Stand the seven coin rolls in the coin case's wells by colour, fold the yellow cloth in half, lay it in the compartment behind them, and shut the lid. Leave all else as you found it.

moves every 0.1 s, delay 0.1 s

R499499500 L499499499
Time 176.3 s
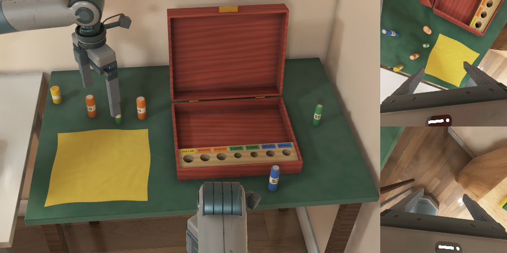C544 R515732378500600500561500421128e505678295 L445714499500600500561500421128e361660490

B502498503
B507493510
B515486520
B522479530
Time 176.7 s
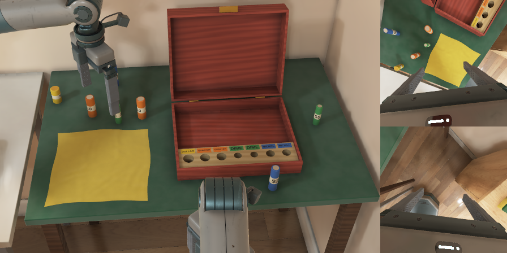C544 R517731383500600500563500423128e511678299 L444714501500600500563500423128e361660490

B529472540
B535467548
B540463554
B544460560
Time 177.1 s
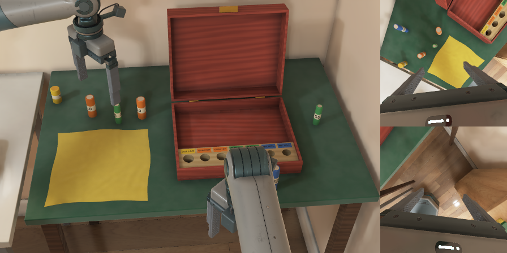C544 R530732404500600500574500432128e535678320 L441714511500600500574500432128e360660488

B547457564
B549456567
B550455568
R499499499 B550456568
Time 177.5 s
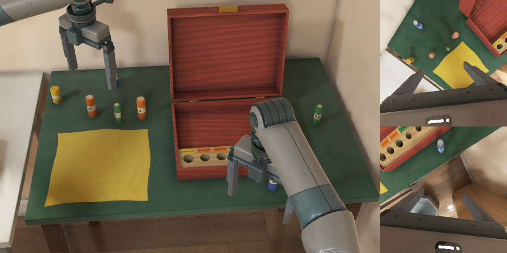C544 R542732433500600500584500446128e557678347 L435714522500600500584500446128e359660486

B549457565
B546459561
B541462556
B536467550
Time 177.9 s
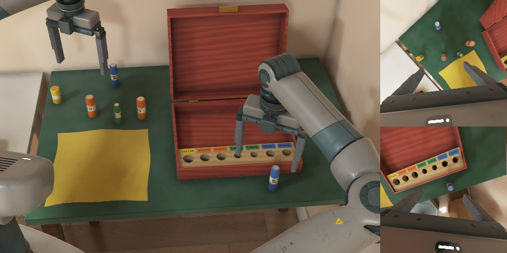C544 R548732467500600500593500464128e581678386 L426714534500600500593500464128e358660484

B530472542
B524477533
B517484524
B509491514
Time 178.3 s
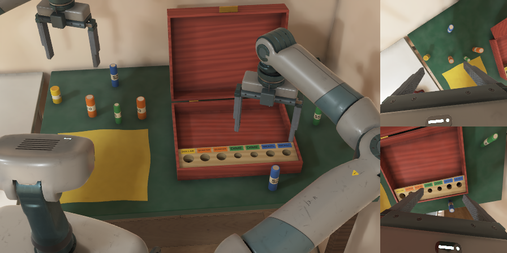C544 R549732488500600500597500475128e592678414 L419714540500600500597500475128e358660482

hold
hold
hold
hold
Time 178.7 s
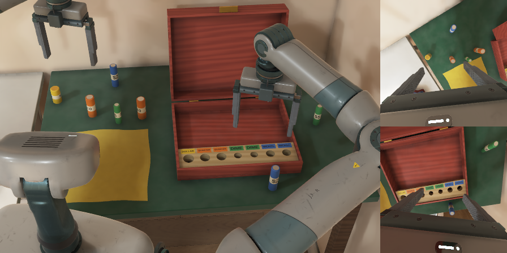C544 R548731490500600500597500476128e593677419 L418714540500600500597500476128e358660481

hold
hold
hold
hold
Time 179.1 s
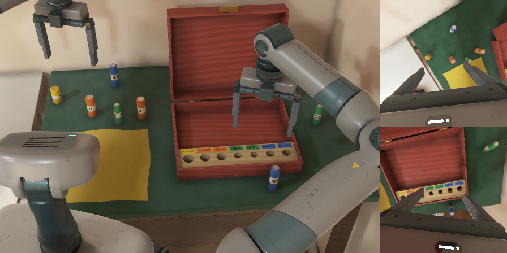C544 R548732491500600500597500476128e593678420 L418714541500600500597500476128e358660481

R511500508502504499460 L502504497501504499500
R524502518504508498460 L504509496503509498500
R537504528505513497460 L506515494505514497500
R545505534507516496460 L508518493506518496500
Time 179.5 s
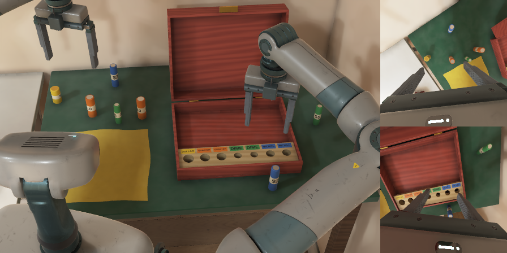C544 R554733496502600503595499469080e593679420 L419717540502600503595499468128e356662481

R550505537508517495462 L509520492506519496500
R552504539508518495500e496504507 L509521492506520495460
R553504539508518495500e494504510 L509521491506520495460
R553504539509518495500e492503514 L510521491506520495460
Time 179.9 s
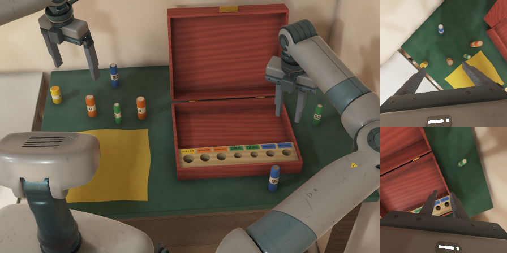C544 R572735509508599510587498450042e592680422 L422724538508599509585498447089e349667481

R553505538509518494500e491505515 L510521491506520496460
R550504537508517494500e488505517 L510520491506520496500
R542503531507515495500 L509520491506520496500
R532501523506511496500 L509519492506519495500
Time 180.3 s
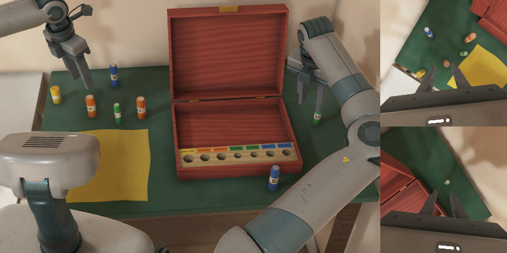C544 R588737522515598516575499434042e589682427 L426731535515598513570499429049e344672480

R519500513 L507516493505515496500
L506512494503511497500e494509500
L503506496502507498500
hold
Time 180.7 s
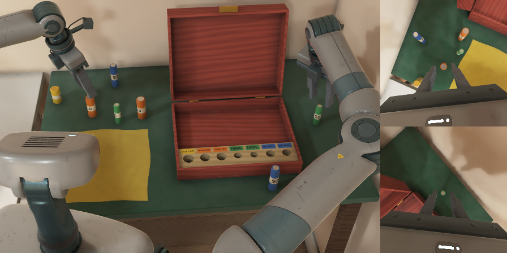C544 R593737525518597518571500430042e588682428 L428736533520597515559500419049e341675480

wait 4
R499498499
R499498498500501500500 L499498498
hold
hold
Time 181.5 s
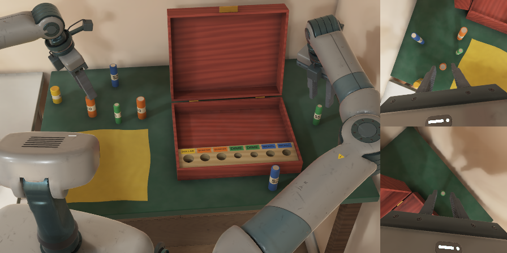C544 R593737525519597518571500430042e588682428 L428736533521597515558500418049e340676480

L500499499
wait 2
L500512501
L499524503
L499532503
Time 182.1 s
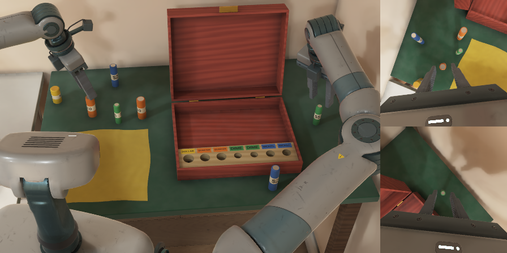C544 R593737525519597518571500429042e588682428 L428738533521596515558500418049e340677480

L499529502
L500520500
L499510499
hold
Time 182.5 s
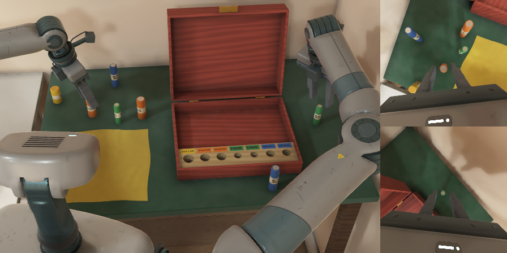C544 R593737525519597518571500429042e588682428 L428747534521597515557500418049e340681481

L499501499
hold
L500499499500499500460
L500499499500499500460
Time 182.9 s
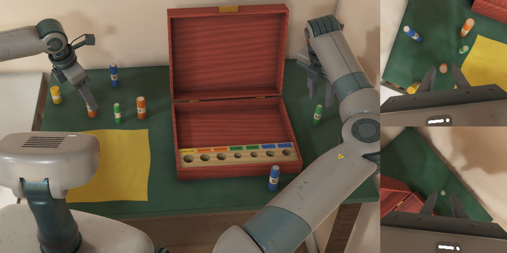C544 R593737525519597518571500429042e588682428 L428748534521597515557500418049e339682481

L500499499500500500460
L500499499500500500476
hold
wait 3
L500491499e503494500
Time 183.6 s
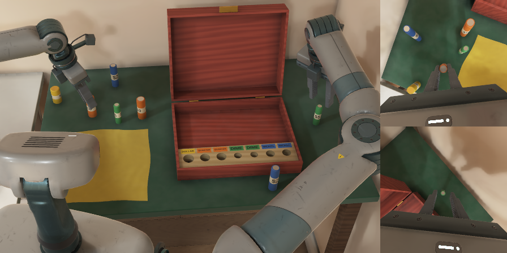C544 R593737525519597518571500429042e588682428 L428748534521597515558500419024e339682481

L501477498e505487499
L508467489
L519464475
L530472462
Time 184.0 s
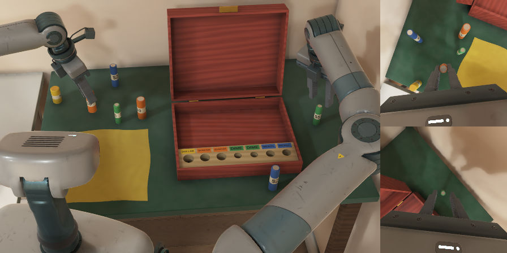C544 R593737525519597518571500429042e588682428 L429741532521597515558500419024e340678481

L537481454
L540490450e524483505
L542494449e528482506
L543495450e532482507
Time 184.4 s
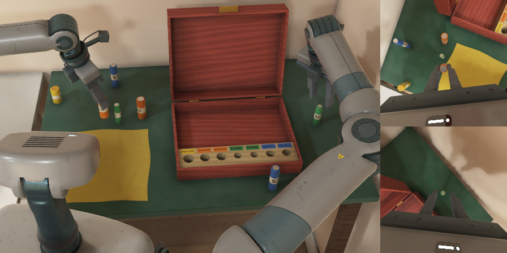C544 R593737525519597518571500429042e588682428 L444735515521597516558500419024e348670482

R499498499 L546495452e538483508
L549495456e544484509
L552495460e551484509
L555495465e556486509
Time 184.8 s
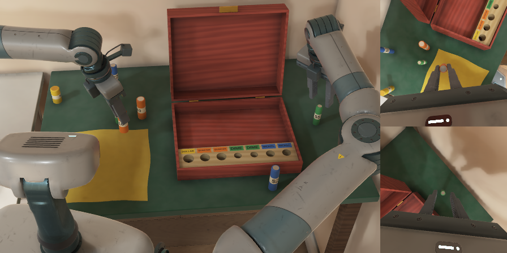C544 R593737525519597518571500429042e588682428 L460734500521597515558500419024e362664484

L558495469e560487507
L560495474e563489505
L562495478e564491503
L562495480e565494500
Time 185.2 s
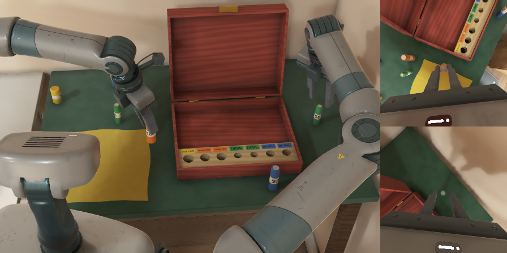C544 R593737525519597518571500429042e588682428 L481733491521597515558500419024e382659486

L563495481e565496498
L562496482e564499495
L561498483e563501493
L551504486e553505494
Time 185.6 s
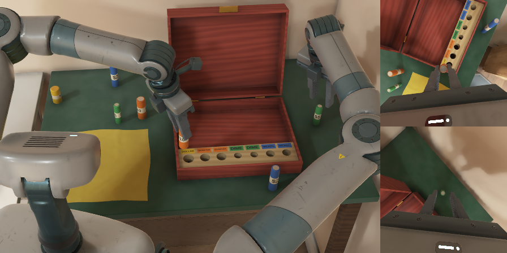C544 R593737525519597518571500429042e588682428 L500732486520597515558500419024e399657485

L534512490e537509497
L517515495
hold
hold
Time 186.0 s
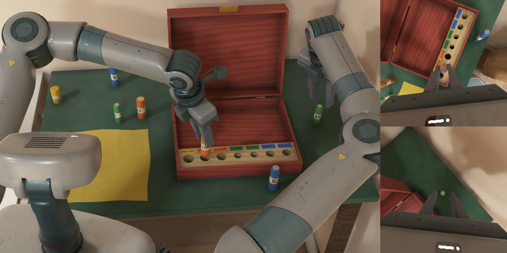C544 R593737525519597518571500429042e588682428 L512736483521597515558500419024e413659484

hold
hold
L499499499
L498501499
L497503499
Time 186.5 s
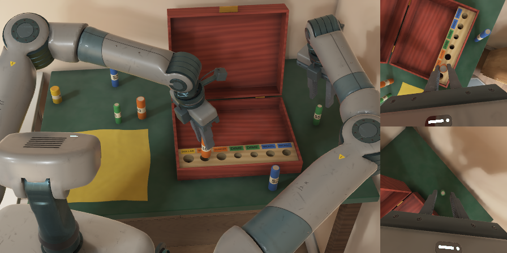C544 R593737525519597518571500429042e588682428 L512737483521597515558500419024e414660484

L497505499
L497505499
L498505499
L498505499
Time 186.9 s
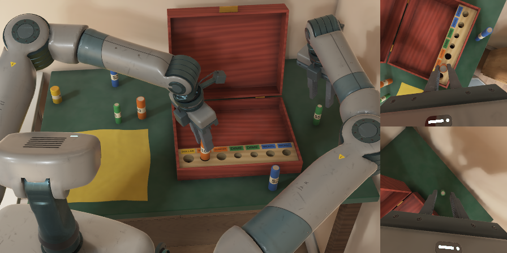C544 R593737525519597518571500429042e588682428 L511739483521597515558500419024e414661485

L499506499
L499506499
L499506499
L499505499
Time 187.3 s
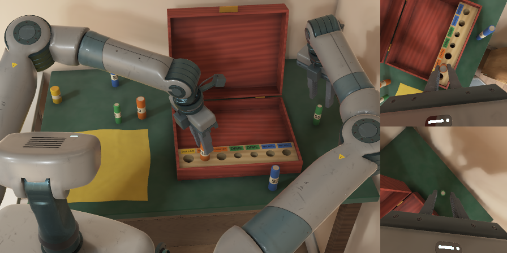C544 R593737525519597518571500429042e588682428 L511742483521597515558500419024e414662485

L499505499
L499506499
L499506499
L499506499
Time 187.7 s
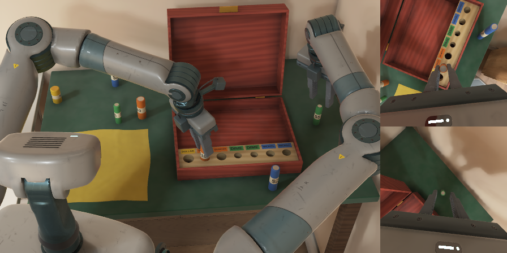C544 R593737525519597518571500429042e588682428 L511744483521597515558500419024e414663486

L499505499
hold
hold
hold
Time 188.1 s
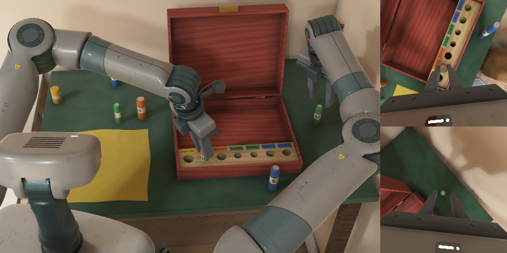C544 R593737525519597518571500429042e588682428 L511746483521597515558500419024e414665486

R499501499 L498498500500500500512
R499511500 L499499500
R500523501500499500500 L498497500
R500530501 L498485501
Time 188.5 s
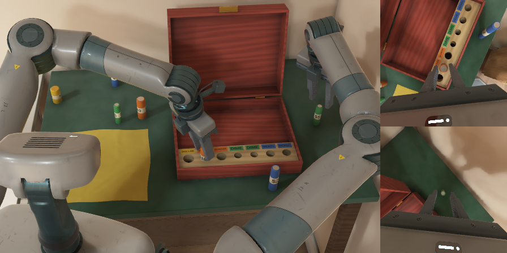C544 R593740525519597518571500429042e588684428 L511746483521597515558500419036e414665486

R500528501 L495471505e493487496
R499519500 L484467518501499499500e480486498
R498509499501500500460 L471472533502498498500
R498503499501500500460 L461483545502497498500
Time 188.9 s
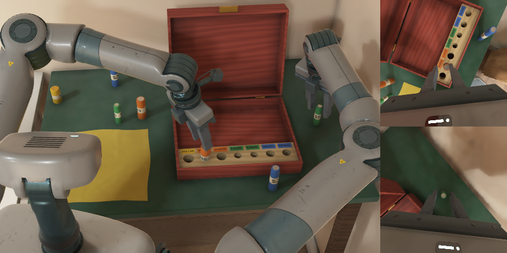C544 R594748525518597518571500430042e589687428 L509738487521596516558500419036e412661485

R498500500500500500466 L457492551502497497510
L456497553502497497500e452511509
R499497499 L456499553503497497500
R499485499 L455499553503497497500
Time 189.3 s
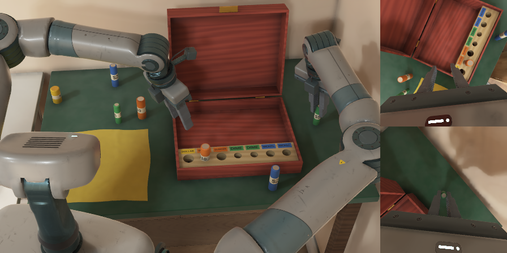C544 R593748526518597518571500430017e590688428 L494735504524595518561500421046e395662488

R497470498e495486501 L455499553503497498500
R489456492501501500500e496478498 L455499553503497497500
R478452483500502500500e498475493 L455498554503497497500
R466463473500503500500e504480486 L455498553503497497500
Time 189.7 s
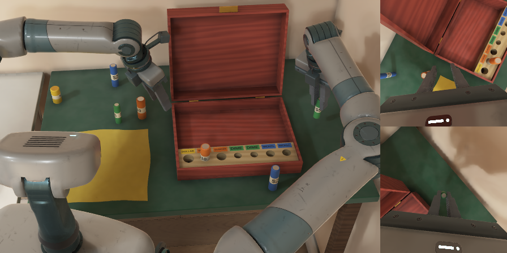C544 R590737524518597519571500429017e589682427 L478735524527594523564500423046e376668489

R457478465500504500500e508486483 L455498553503497497500
R451491460499505500500 L456499553503497498500
R448497458499506501500 L455499554503496498500
R447498458499506501500 L455499554503496497500e478514499
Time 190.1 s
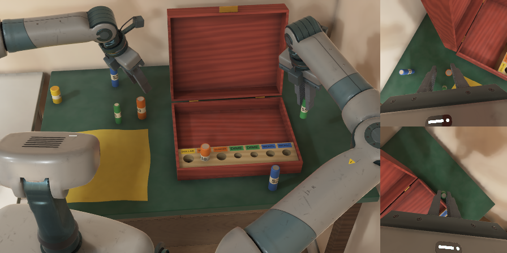C544 R578732513520596518567500426017e592678422 L465735540529592526566500425046e368672489

R447499458499506501500 L455499553503496497500
R447499458499505501500e500491495 L456498552503497497500
R447500458499505501500 L458498550503497497500
R449502458499505500500 L464499543503497498500
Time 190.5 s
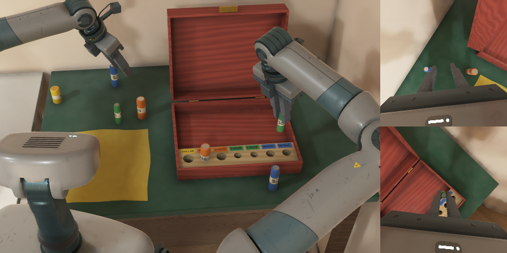C544 R560731499520596517563500422017e593676418 L450734559531590529569500428046e360676489

R452505461499505500500 L472500533
R464512470 L484498519502499499500
R478517481499502501500 L492499508
R490515491 L498499502
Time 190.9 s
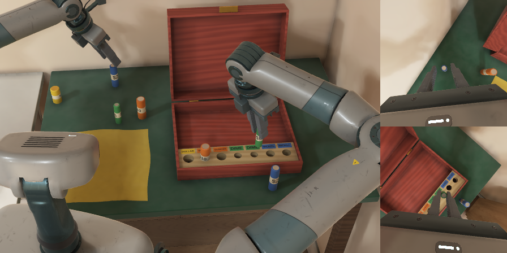C544 R545735487522596515559500419017e592674418 L441735569532589532571500429046e357680489

R496509496500501501500
hold
hold
hold
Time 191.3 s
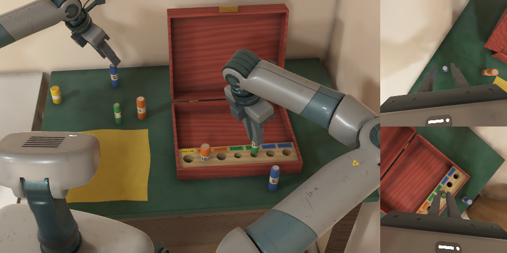C544 R544737486521597515558500418017e593675419 L441735570532589532571500429046e357681489

hold
R500501499
R500503499
R500505499
R499506499
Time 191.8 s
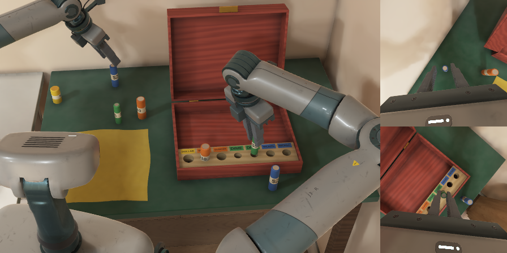C544 R544738486521597515558500418017e593675419 L441735570532589532571500429046e357681489

R499507499
R499506499
R500506499
R500506499
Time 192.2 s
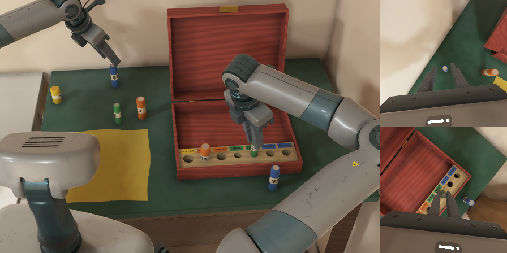C544 R544741486521597515558500418017e593677419 L441735570532589532571500429046e357681489

R500506499
R499506499
R499506499
R499506499
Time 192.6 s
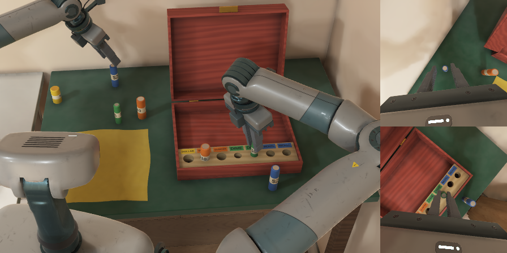C544 R544744486521597515558500418017e593678419 L441735570532589532571500429046e357680489

R500506499
R500506499
R500505499
hold
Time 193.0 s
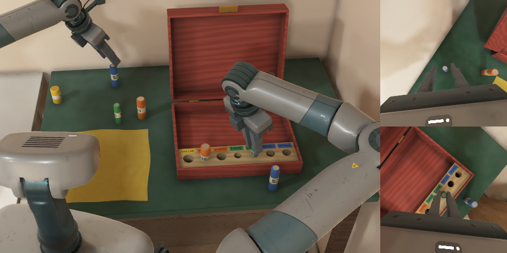C544 R544746486521597515558500418017e594680420 L441735570532589532571500429046e357681489

hold
hold
R500499499500500500512 L500511497
R500496499 L501522496500499500500
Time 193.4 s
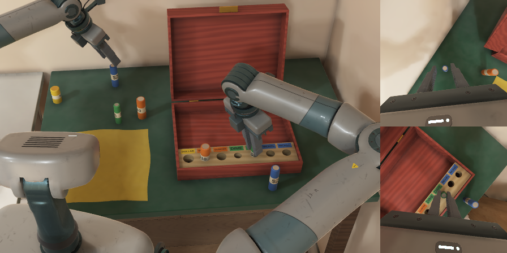C544 R544746486521597515558500418018e594680420 L441735570532589532571500429046e357681489

R500485499e498491499 L501529497e500512503
R501473496500499500500e498485495 L501527498
R507462486500495500500 L500518498
R514459475500491500500 L499510498500500500460
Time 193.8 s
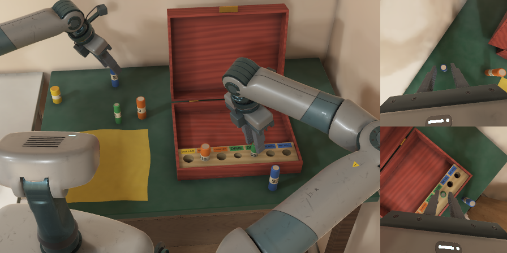C544 R544741486521597515558500419029e593677419 L441744569532589532571500430046e356684490

R521462464500487500500 L500503498500500500460
R526467456500485500513 L500500499500500500460
R527471453500484500500 L500499499500500500479
R528474452500483500500 L500497499
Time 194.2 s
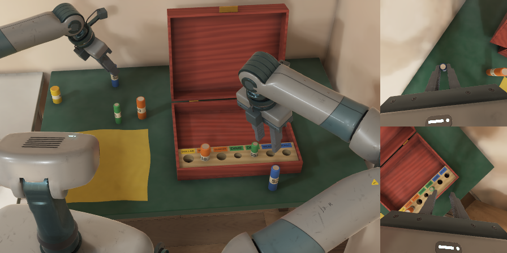C544 R552729474518597518570501429042e599674406 L441746569532589532571500430021e356685490

R527474452500483499500 L500484499
R528474451499483499500 L502468497
R527474452499483499500 L511454489501502500500
R526475454499484500500e512512450 L522452477501503500500e511475497
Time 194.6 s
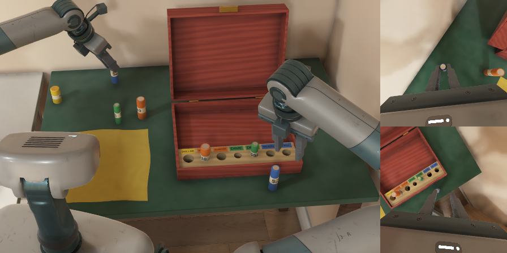C544 R562719456514596522584500446042e609679382 L442738568532589532571500430021e357682489

R521479462499487500500 L535465465501505500500e513477498
R516484471500490500500 L542480457500507500500e515481499
R509491483 L547492453500508500500
L549497451500508500500
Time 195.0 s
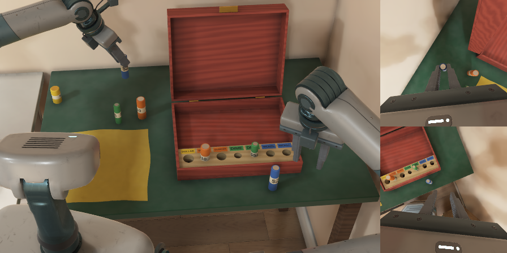C544 R569713446511596524590501457042e611682371 L453729557533589531567501426021e360675488

R500498497 L550498451500508499500
L551499451499508499500e526492504
L551499452499508499500
L553498453500508500500
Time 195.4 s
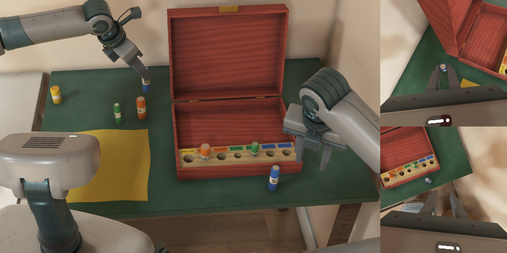C544 R569713445511596524591500458042e611682369 L473729539536589527559500419021e369671489

L554499455500508500500
L556498457500507500500e544494503
L557499459500507499500e547495502
L558498461500507499500e549494500
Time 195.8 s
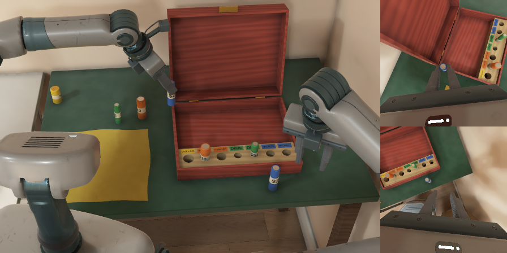C544 R569713445511597524591500458042e611682369 L492729525538589524552501414021e383669491

L558498462500508499500e551496499
L558498463500508500500e553497497
L559498463500508500500e554499495
L559498463500508499500e555501493
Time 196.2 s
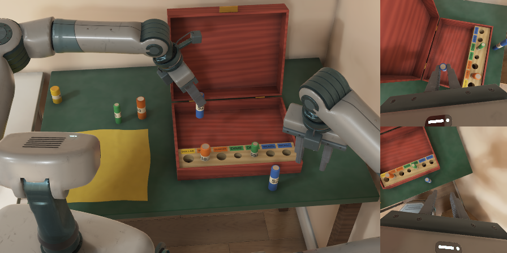C544 R569713445511597524591500458042e611682369 L513729512540589520544501410021e401667490

L559498463500507499500e556503491
L559498463500507499500e556504488
L559498463500507499500e557505486
L559499462501508499500e557506483
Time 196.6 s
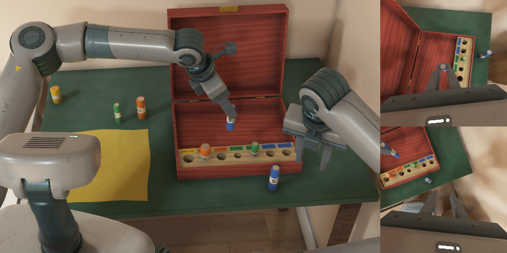C544 R569713445511597524591500458042e611682369 L531729502542589516537500407021e415667487

L558500463501508499500e557508481
L554503465500507499500e554510480
L540510474500505499500
L525516483500503499500
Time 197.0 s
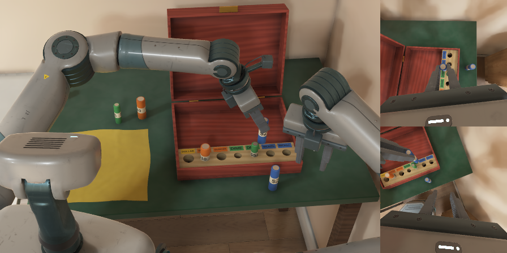C544 R569713445511597524591500458042e611682369 L551730490543589513528500404021e434669481

L510514492
hold
hold
L499499499
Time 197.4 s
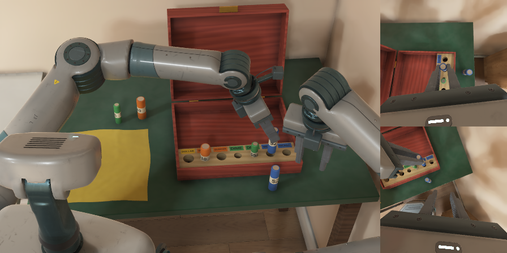C544 R569713445511597524591500458042e611682370 L555735487544589512527500404021e440672479

hold
hold
L498499500
L498501500
L497504500
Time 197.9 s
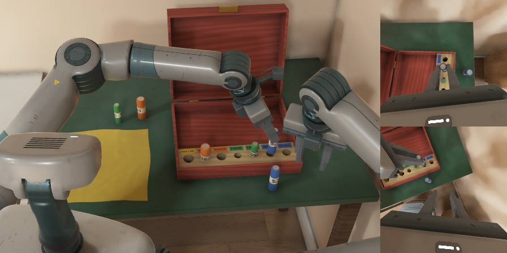C544 R569713445511597524591500458042e611682370 L555735487544589512527500404021e440673479

L498505500
L498505500
L499505499
L499505499
